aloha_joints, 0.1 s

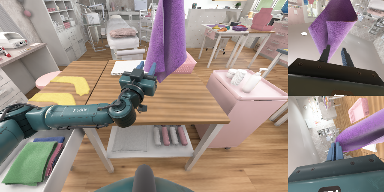R joints 132 13 -90 73 57 -89 -21, 592 -86 1374, 92 -26 -30, -29 8 -95, 3. L joints 68 27 -82 124 -27 -72 86, 508 -14 1095, 92 -33 20, 34 94 -3, 36. Torso joints 343. Base. Head 0 40. Camera 114 0 1281, 77 0 -64, 0 -100 0
[1.187, 0.476, -1.429, 2.156, -0.468, -1.265, 1.498, 0.33, 2.308, 0.232, -1.571, 1.275, 0.998, -1.558, -0.374, 0.02, 0.343, 0.000, 0.000, 0.000, 0.002, 0.700]

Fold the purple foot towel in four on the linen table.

[1.175, 0.481, -1.437, 2.156, -0.495, -1.260, 1.507, 0.33, 2.297, 0.233, -1.552, 1.272, 0.988, -1.562, -0.294, 0.00, 0.344, 0.000, 0.000, 0.000, 0.001, 0.699]
